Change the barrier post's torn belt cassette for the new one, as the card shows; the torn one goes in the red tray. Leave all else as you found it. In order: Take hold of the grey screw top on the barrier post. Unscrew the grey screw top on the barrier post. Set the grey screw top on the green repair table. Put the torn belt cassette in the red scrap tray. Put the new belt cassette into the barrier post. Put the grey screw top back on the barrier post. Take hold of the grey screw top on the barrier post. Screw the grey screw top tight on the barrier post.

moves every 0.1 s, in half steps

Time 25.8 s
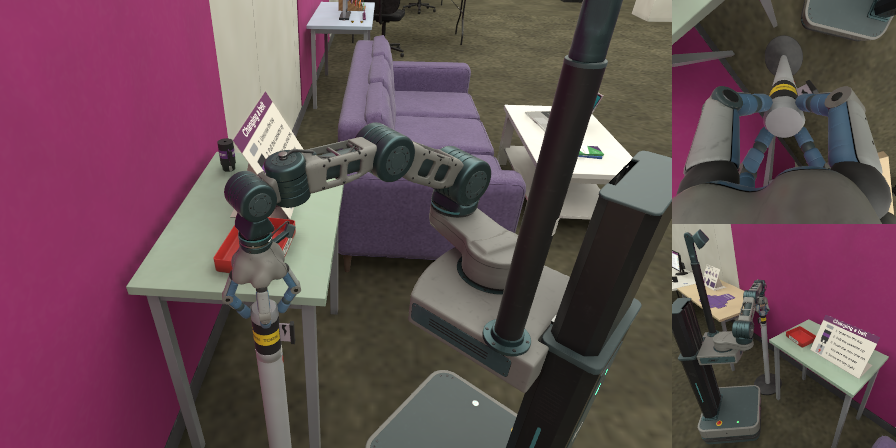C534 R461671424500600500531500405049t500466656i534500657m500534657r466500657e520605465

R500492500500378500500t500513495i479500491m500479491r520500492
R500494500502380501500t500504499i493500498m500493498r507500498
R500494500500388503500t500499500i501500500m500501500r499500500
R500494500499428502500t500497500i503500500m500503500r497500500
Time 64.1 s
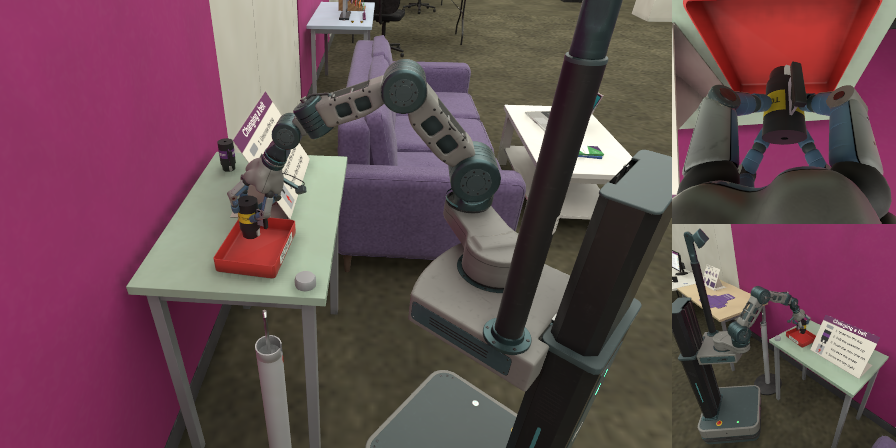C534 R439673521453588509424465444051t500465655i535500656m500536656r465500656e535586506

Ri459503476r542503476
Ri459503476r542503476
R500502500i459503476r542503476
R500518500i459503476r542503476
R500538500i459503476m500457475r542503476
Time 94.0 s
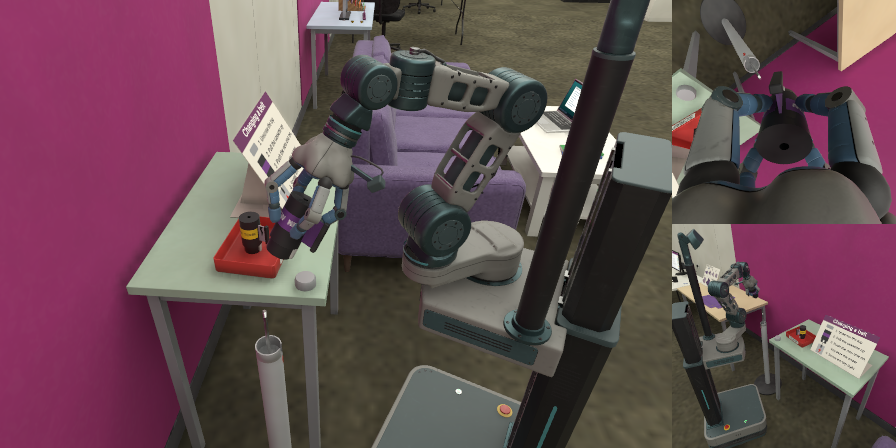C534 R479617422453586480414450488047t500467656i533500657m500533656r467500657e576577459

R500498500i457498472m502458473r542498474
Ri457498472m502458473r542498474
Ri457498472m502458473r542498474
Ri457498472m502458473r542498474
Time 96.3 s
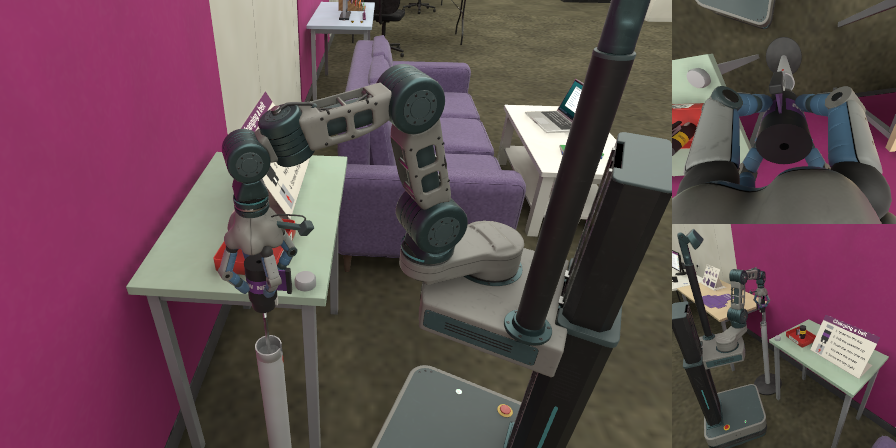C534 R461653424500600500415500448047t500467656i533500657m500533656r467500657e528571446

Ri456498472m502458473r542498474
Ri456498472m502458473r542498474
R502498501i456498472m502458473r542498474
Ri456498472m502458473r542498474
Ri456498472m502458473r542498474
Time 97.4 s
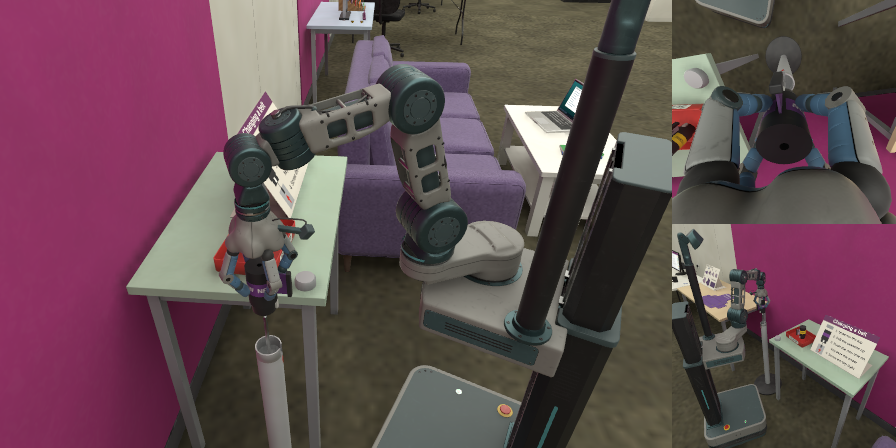C534 R461655424500600500415500448047t500467656i533500657m500533656r467500657e528571446

R502508501i456498472m502458473r542498474
R500508500i456498472m502458473r542498474
R500506500i456498472m502458473r542498474
R500506500i456498472m502458473r542498474
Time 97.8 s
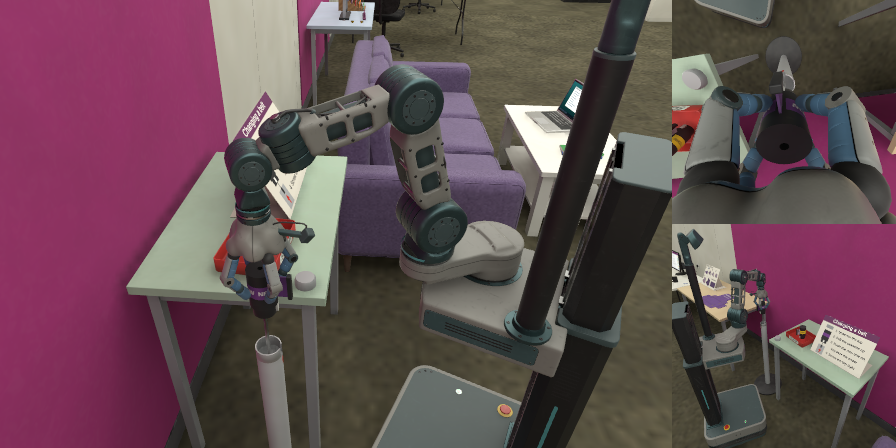C534 R461657424500600500415500448047t500467656i533500657m500533656r467500657e527572446

R500506500i456498472m502458473r542498474
R502504501i456498472m502458473r542498474
Ri456498472m502458473r542498474
Ri456498472m502458473r542498474
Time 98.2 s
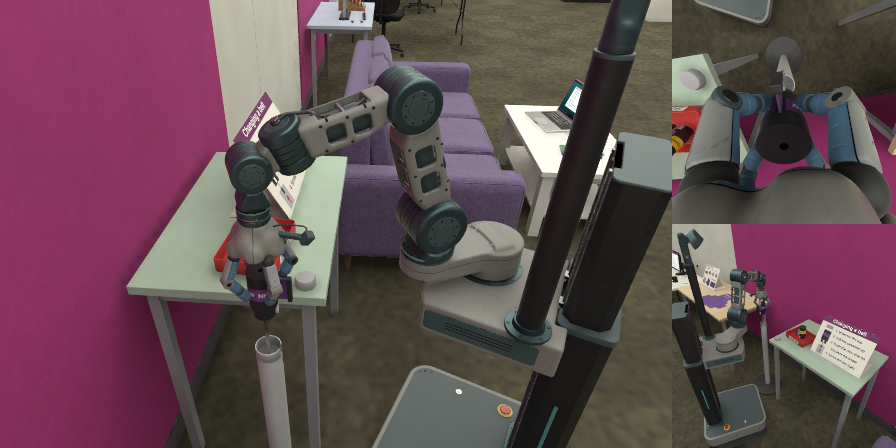C534 R461658424500600499415500448047t500467656i533500657m500533656r467500657e527572446

Ri456498472m502458473r542498474
R502504501i456498472m502458473r542498474
R502522501i456498472m502458473r542498474
R502542501i456498472m502458473r542498474
R502556501i456498472m502458473r542498474
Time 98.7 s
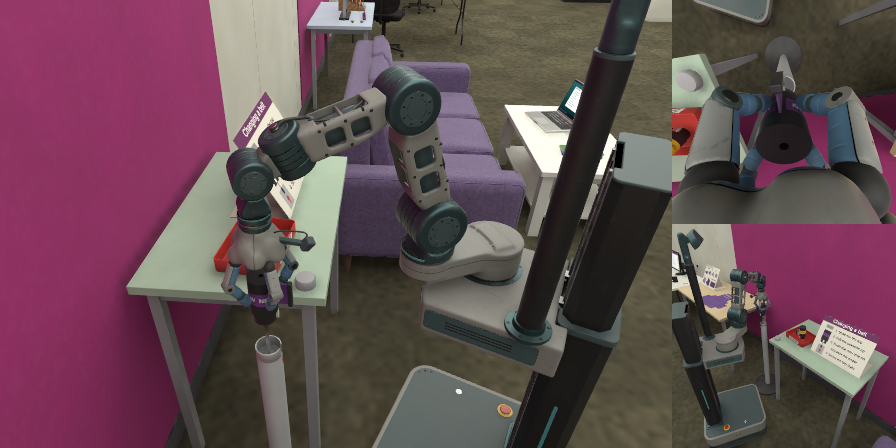C534 R461662424500600499415499448047t500467656i533500657m500533656r467500657e526572445

R502562501i456498472m502458473r542498474
R502562501i456498472m502458473r542498474
R502556501i456498472m502458474r542498474
R502544501i456498472m502458474r542497474
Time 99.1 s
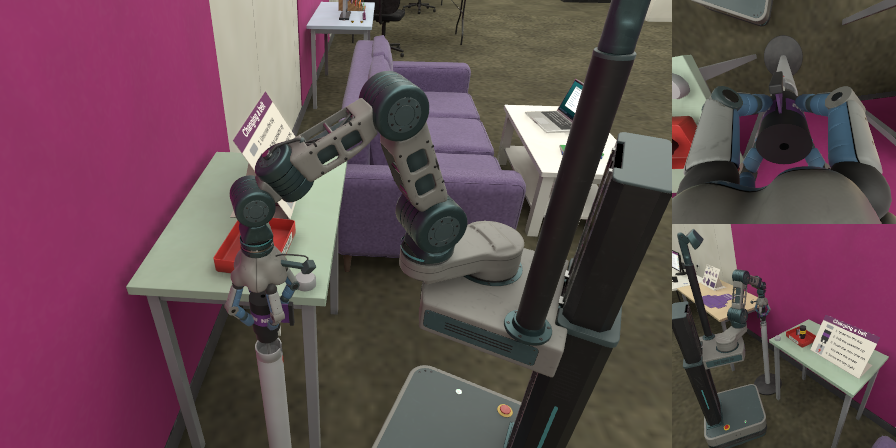C534 R461675424500600499415500448047t500467656i533500657m500533656r467500657e521574444

R502530501i456498472m502458474r542497474
R502516501i456498472m502458474r542497474
Ri456498472m502458474r542497474
Ri456498472m502458474r542497474
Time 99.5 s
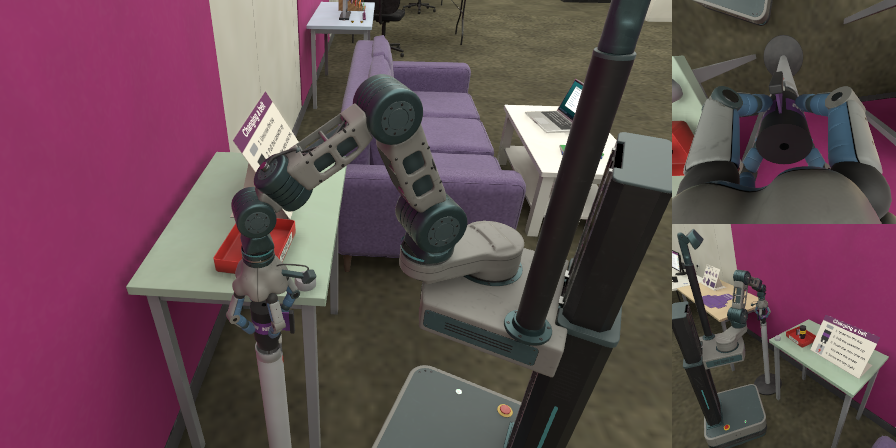C534 R461680424500600499415500448047t500467656i533500657m500533656r467500657e519575443

Ri456498472m502458474r542497474
R502500501i456498472m502458474r542497475
R502504501i456498472m502458474r542497475
R502508501i456497472m502458474r542497474
R502510501i456497472m502458474r542497474
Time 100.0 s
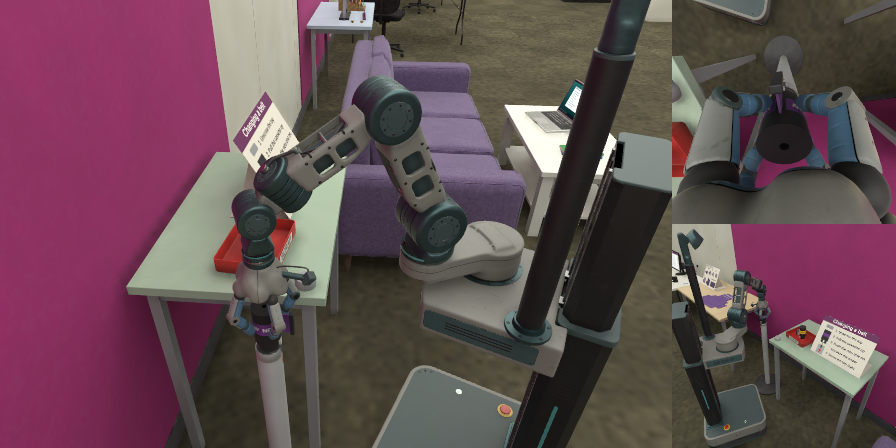C534 R461681424500600499415500448047t500467656i533500657m500533656r467500657e518575443

R502510501i456497471m502458473r542497474
R502508501i456497471m502458473r542497474
R502508501t500526489i456497472m502458474r542497475
R502510501i456497472m502458474r542497475
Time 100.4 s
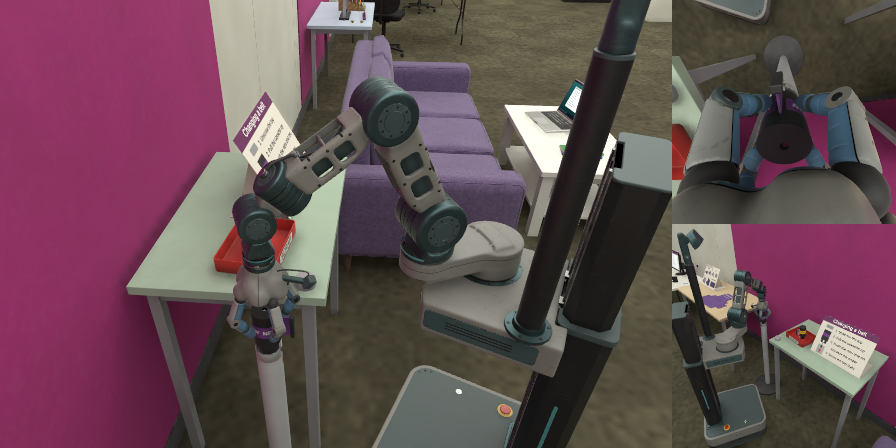C534 R461683424500600499415500448047t500467656i533500657m500533656r467500657e517576443

R502510501i456497471m502458473r542497474
R502510501i456497471m502458473r542497474
R502510501i456497471m502458473r542497474
R502510501i456497471m502458473r542497474
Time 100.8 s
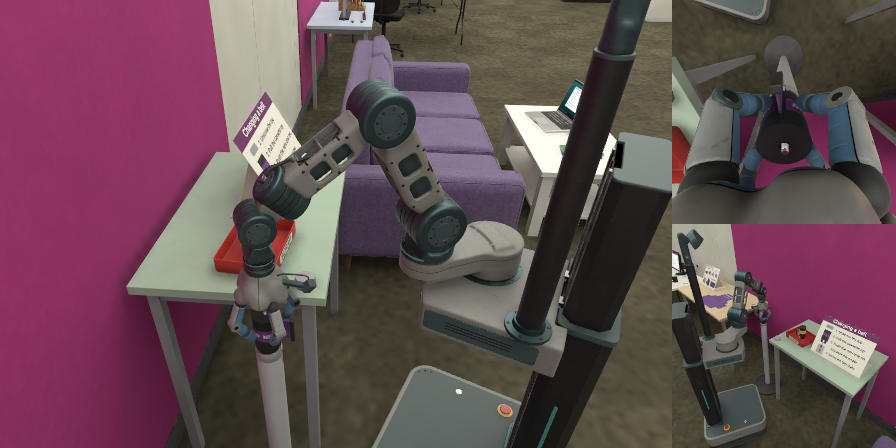C534 R461686424500600500415500448047t500466656i533500657m500533656r467500657e516576442

R502510501i456497471m502458473r542497474
R502508501i456497471m502458473r542497474
R502508501i456497471m502458473r542497474
R502510501i456497471m502458473r542497474
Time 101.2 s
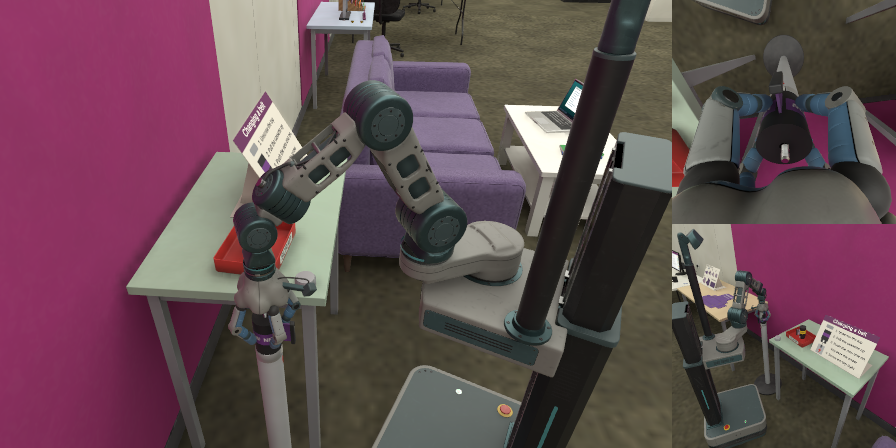C534 R461688424500600500415500448047t500466656i533500656m500533656r467500656e515577442

R502508501i456497471m502458473r542497474
R502508501i456497472m502458474r542497474
Ri456497472m502458473r542497474
R502500501i456497472m502458473r542497474
Ri456497472m502458473r542497474
Ri456497471m502458473r542497474
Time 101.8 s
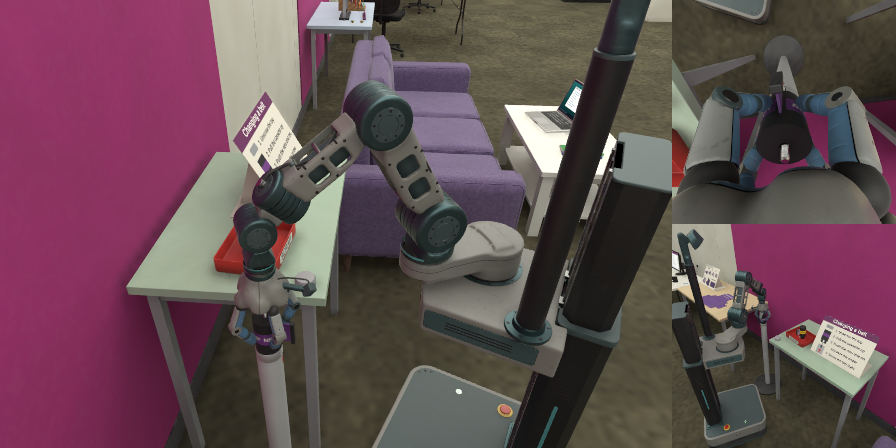C534 R461688424500600500415500448047t500466656i533500657m500533656r467500656e515577442

Ri456497472m502458474r542497475
Ri456497472m502458474r542497475
Ri456497472m502458474r542497475
R500498500i456497471m502458473r542497474
Ri456497471m502458473r542497474
Ri456497471m502458474r542497474
Rt500526488i456497471m502458474r542497474
R500500500t500516494i471498486m502473487r527498487
Rt500503499i495500498m500495498r505500498
Rt500498500i502500500m500502500r498500500
Rt500496500i503500500m500503500r496500500
Rt500493500i506500500m500507500r493500500
Rt500492500i508500500m500508500r492500500
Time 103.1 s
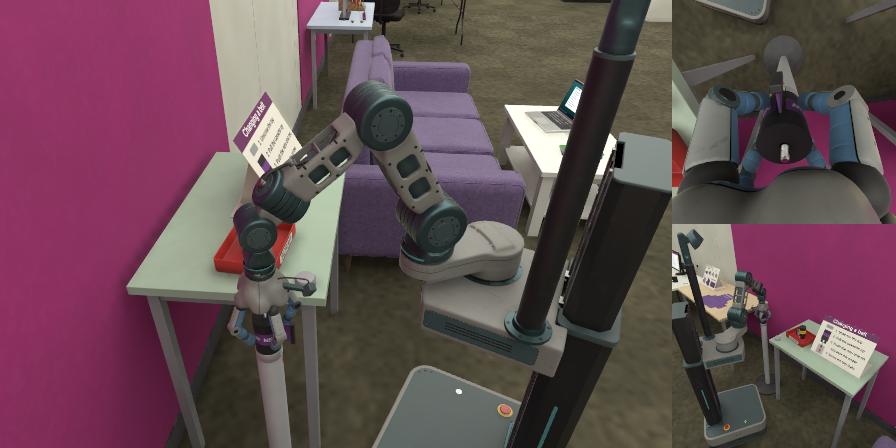C534 R461687424500600500415500448057t500461656i538500657m500537657r462500657e515577442

Rt500495501i506500501m500506501
Rr497500501
hold
hold
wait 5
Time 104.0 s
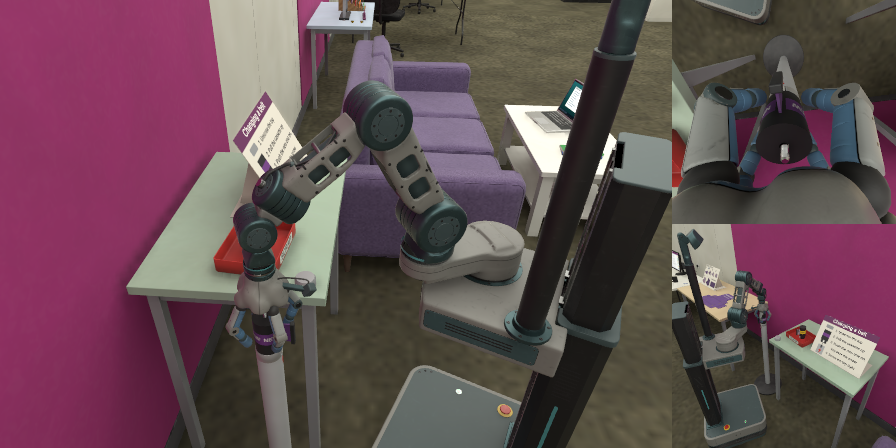C534 R461688424500600500415500448068t500456657i544500658m500544658r456500658e515577442

R502476501t500494500i506500500m500506500r494500500
R502448501
R502424501
R500410503500498500500
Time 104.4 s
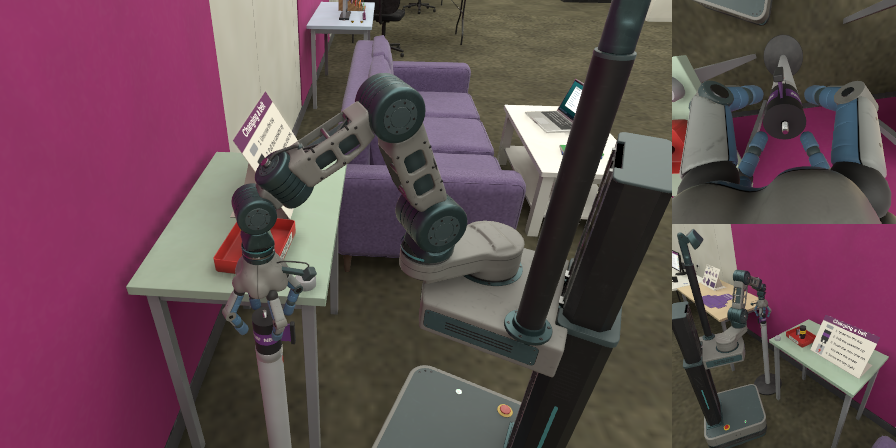C534 R461675424500600499415499448079t500451657i549500658m500549658r451500658e520574444

R503402508500492503500
R508402521501484508500
R516422549500472516500
R522450575498464520500
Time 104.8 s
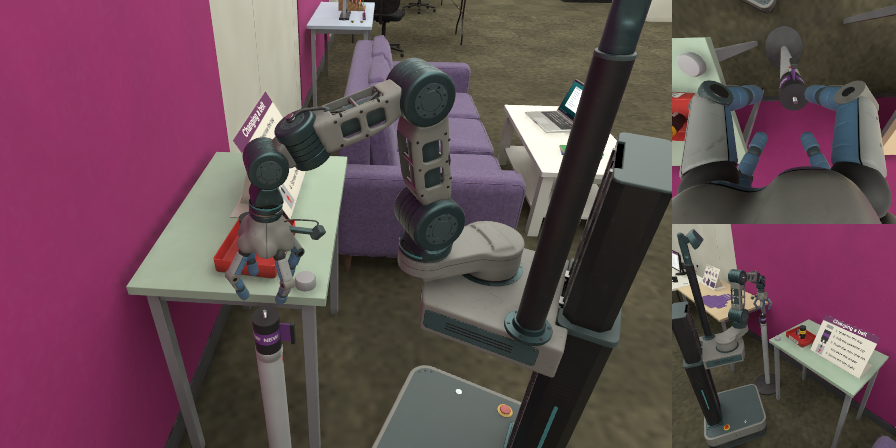C534 R463657431491600498424492436079t500451657i549500658m500549657r451500658e533570450

R526480589501460523500
R527500588506458524500
R527510585510456522500
R525514583514454518500
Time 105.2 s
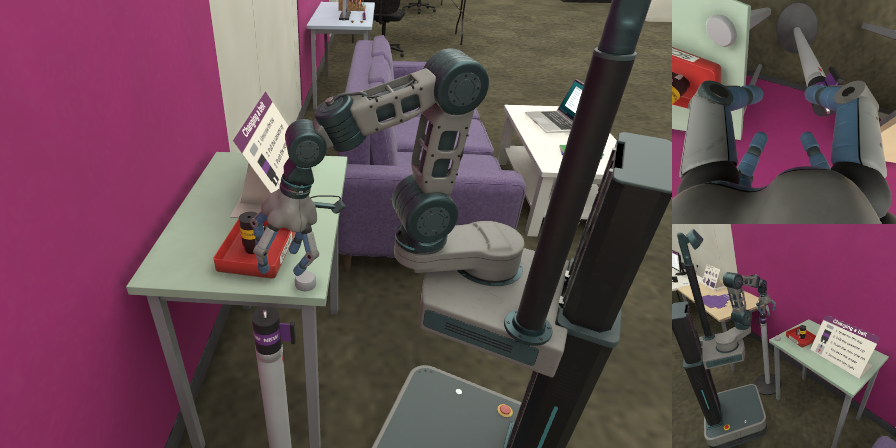C534 R468657450475597497451484415080t500451657i550500658m500549657r451500658e550569462

R524518585516454512500
R524522582519454503500e527506524
R522526581519454493500
R519530578519456485500
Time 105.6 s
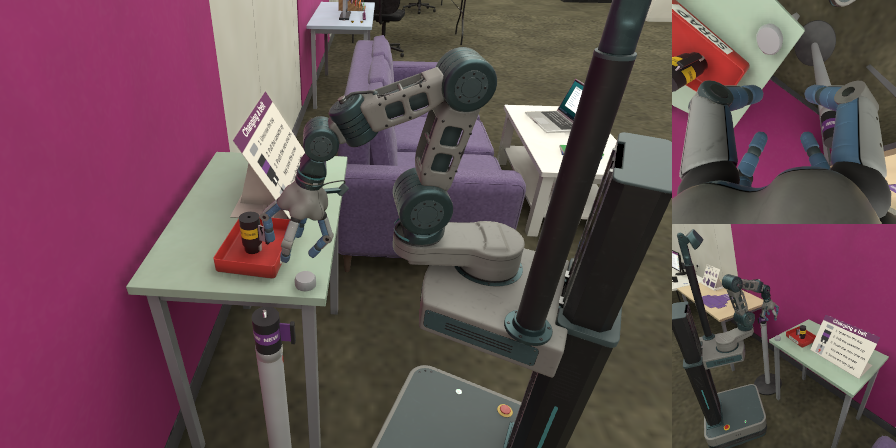C534 R473662468475597500483496402080t500451657i550500658m500549657r451500658e556570468

R518540574514456481500
R516550570510456477500
R514564560507458477500
R512576547504462477500
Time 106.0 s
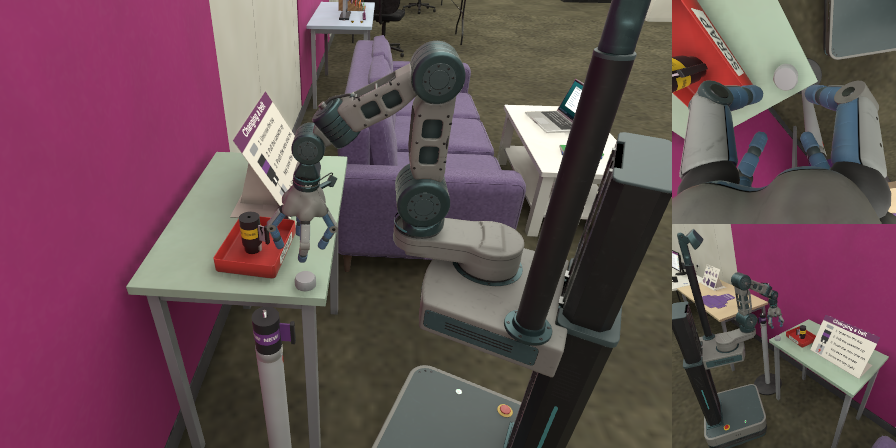C534 R477674482491600501515502401080t500451657i550500658m500549657r451500658e545569475

R509578532500468482500
R504572520501476487500
R502558510500486494500
R500544503500494497500
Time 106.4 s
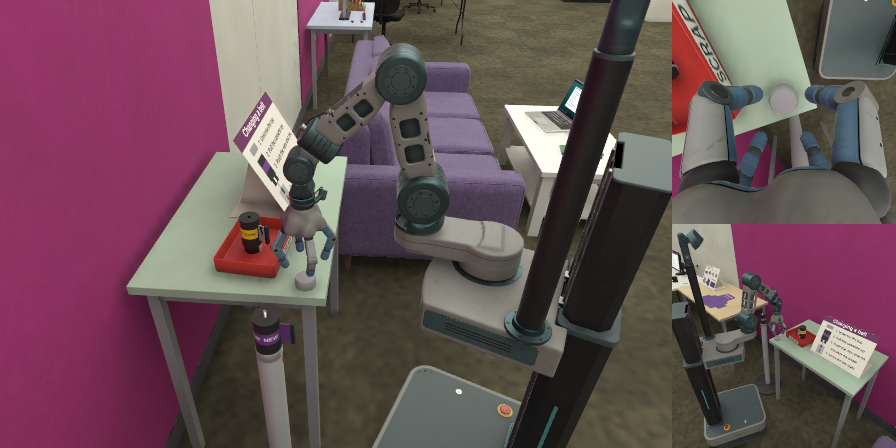C534 R478689485500600500530500405080t500451657i550500658m500549657r451500658e529571480

R502524501
hold
hold
hold
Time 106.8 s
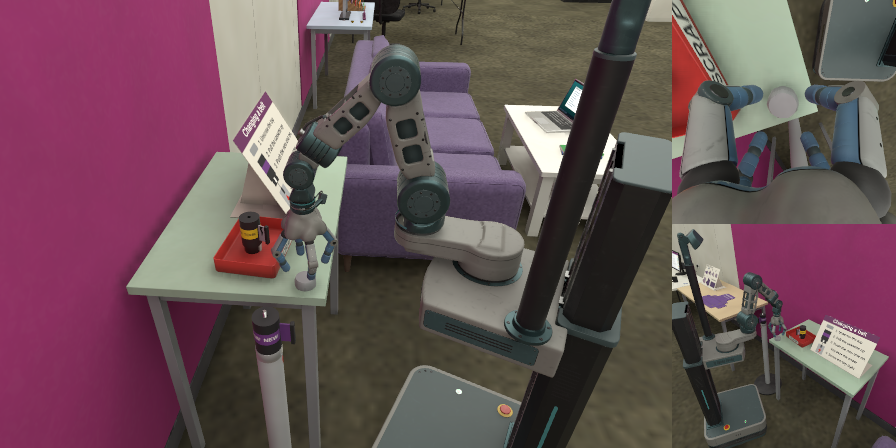C534 R478691485500600500531500405080t500451657i550500658m500549657r451500658e526572480

hold
R498520499t500505500i495500500m500495500r505500500
R498540499
R498548499t500505500i495500500m500495500r505500500
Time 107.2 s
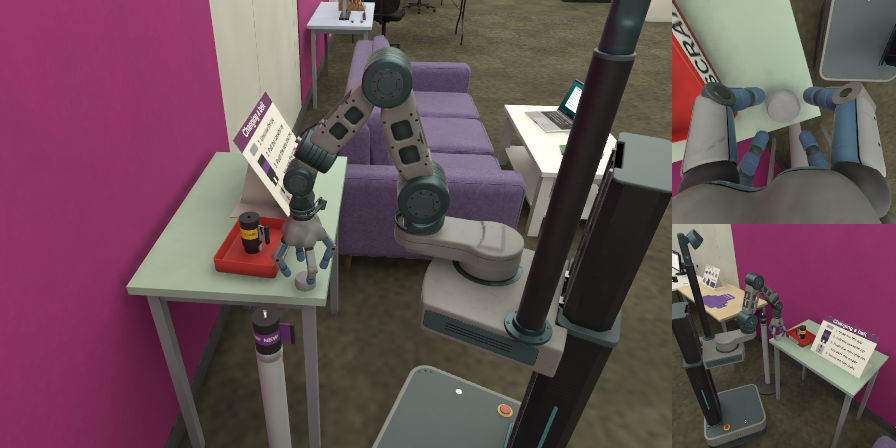C534 R478696485500600500531500405072t500455657i546500658m500545658r454500658e522573480

R500544500t500506499i490500498m500490498r510500498
R500536500t500501500i498500500m500499500r502500500
R500528500m500501500r499500500
R500516500
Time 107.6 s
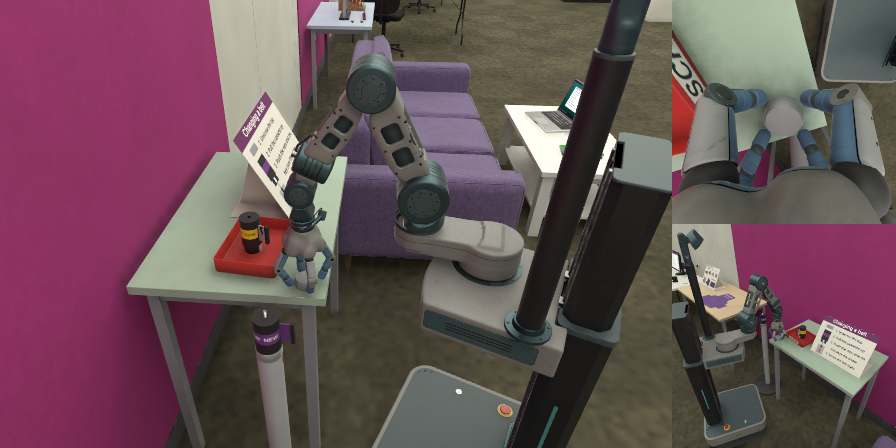C534 R478704485500600500531500405067t500457657i542500657m500543657r458500657e515576481

hold
hold
Rt500506500i494500500m500495500r506500500
Rt500512500i489500500m500489500r512500500
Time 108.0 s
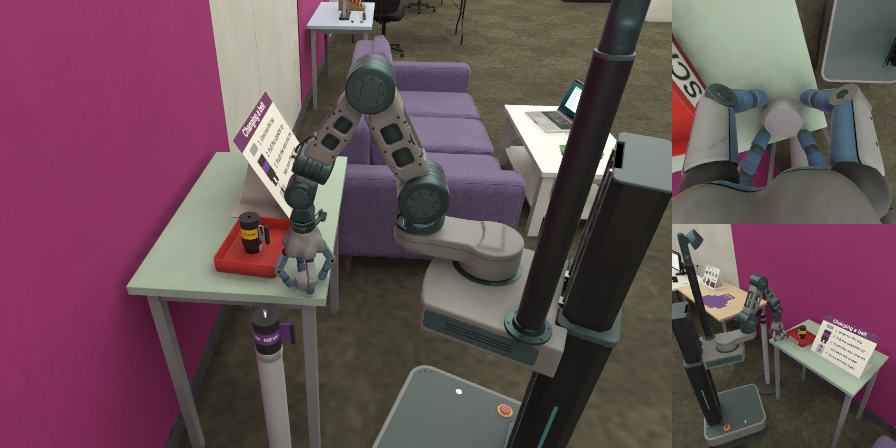C534 R478704485500600500530500405062t500460657i540500658m500541657r459500657e515577481

Rt500505500i496500500m500495500r505500500
Rt500508497i486500495m500487496r513500496
Rt500517492i471500487m500472488r528500487
Rt500527487i459500477m500459478r541500477
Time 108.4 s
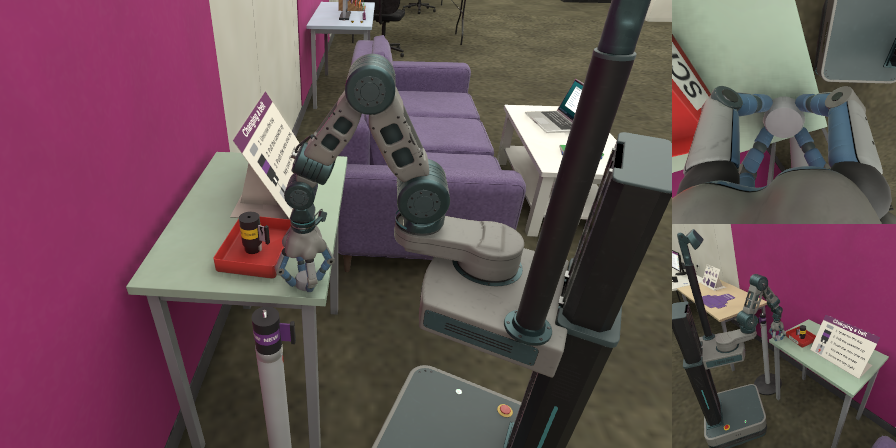C534 R478704485500600500530500405048t500467656i533500656m500534656r466500656e515577481

Rt500527486i458500475m500458476r542500475
hold
hold
R499470502t500526487m500459475
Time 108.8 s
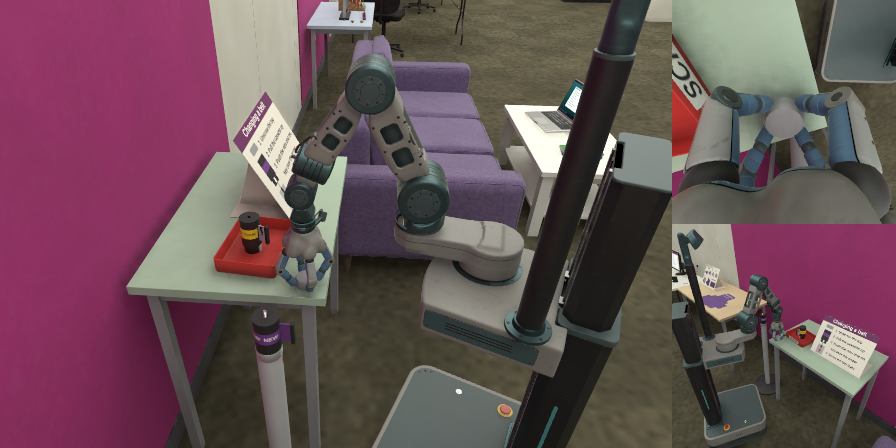C534 R478703485500600500530500405047t500467655i533500656m500534656r466500656e515577481

R500438500500496503500
R501414498502486507500
R501404496504476511500
R499398492504468514500
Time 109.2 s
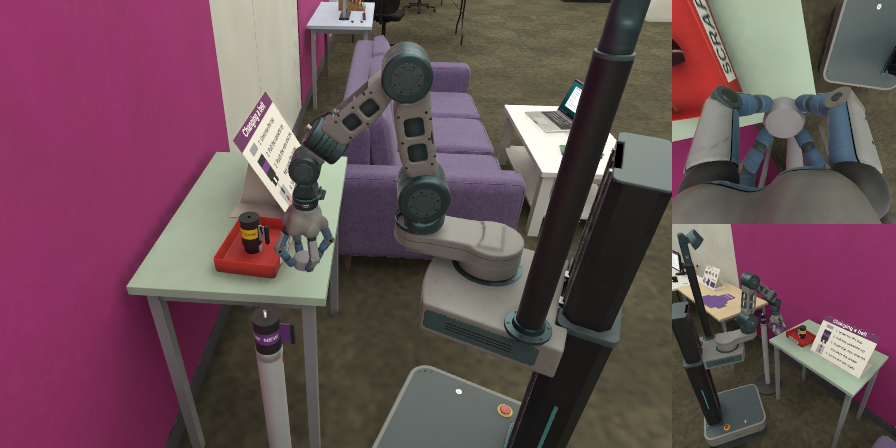C534 R477684485493600502542504409047t500467655i533500656m500534656r466500656e531571480

R498398485505462515500e606488489
R495402472507458517500e596496488
R490412457507456517500e580502491
R485430441508454515500
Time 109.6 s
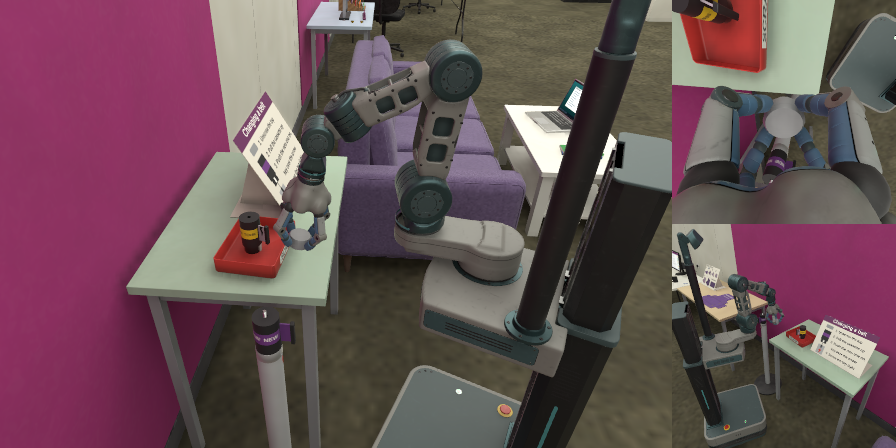C534 R476665478480598502566515427047t500467655i533500656m500534656r466500656e552569478

R481448425508454512500
R476466412506454505500
R474480408504452498500
R471488405504452493500
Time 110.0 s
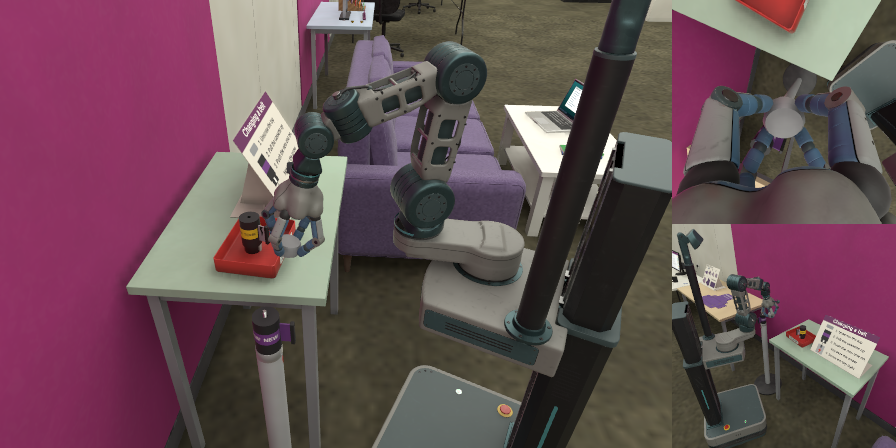C534 R471658459477597499587520455047t500467655i533500656m500534656r466500656e553569475

R473490404505454488500
R472492401506456484500
R471494403506458481500
R470498404505462483500
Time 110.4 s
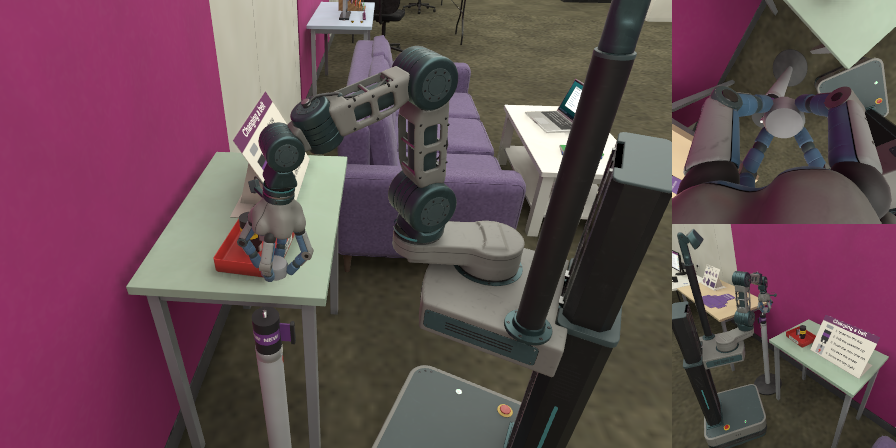C534 R465656438490599498598510485047t500467655i533500656m500534656r466500656e537569467

R473504410503466484500
R481522430503474487500
R487540454502482491500
R493544478501490496500
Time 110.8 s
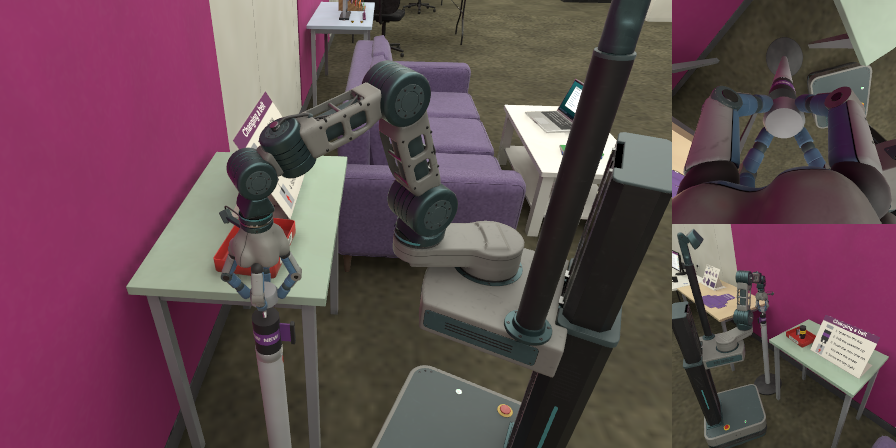C534 R461662425499600500600501503047t500467655i533500656m500534656r466500656e524573456

R498534493
R501518498500498500500
hold
hold
hold
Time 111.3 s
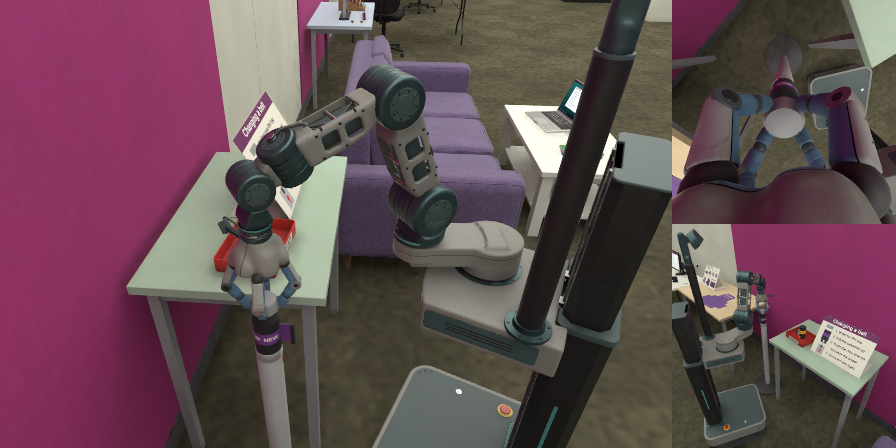C534 R461666424500600500600500505047t500467655i533500656m500534656r466500656e521574454

R499500502
R499504502t500525488m500458474
R500508500
R502510501
